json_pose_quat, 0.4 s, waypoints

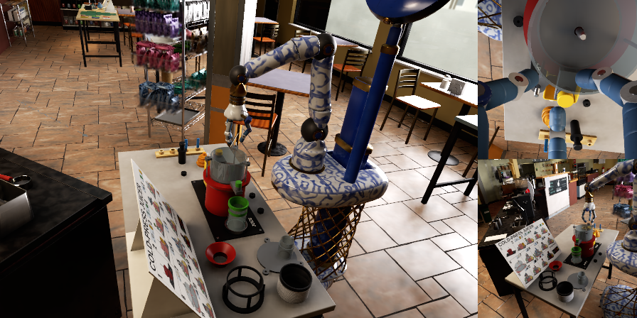R 402 -39 301, 0 1 -100, 94 -34 -1, 42, tips 0 -29 147, 25 14 146, -25 15 146. Base. Camera 834 1052 878, -34 -80 -50, -94 34 9
{"arm": {"position": [0.402, -0.039, 0.301], "rotation": [0.005, -0.819, -0.574, -0.002], "gripper": 0.042, "thumb": [0.000, -0.029, 0.147], "index": [0.025, 0.014, 0.146], "middle": [-0.025, 0.015, 0.146]}, "base": [0.000, 0.000, 0.000]}

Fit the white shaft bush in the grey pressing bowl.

{"arm": {"position": [0.408, -0.101, 0.296], "rotation": [0.006, -0.771, -0.637, -0.002], "gripper": 0.048, "thumb": [0.000, -0.032, 0.147], "index": [0.028, 0.016, 0.146], "middle": [-0.028, 0.016, 0.146]}}
